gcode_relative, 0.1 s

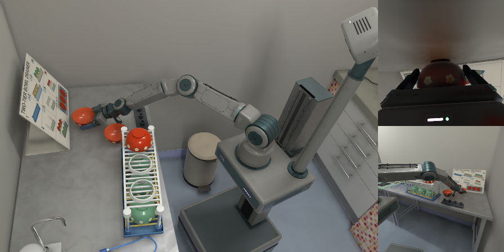R 640 -606 829, 72 -44 -54, 52 85 0, 110. Base. Camera 845 584 2047, -40 -56 -72, -87 47 11

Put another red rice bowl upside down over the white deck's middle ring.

G91 G1 X0.6 Y0.1 Z-0.5 A0.1 B0.0 C-0.4 S70.0
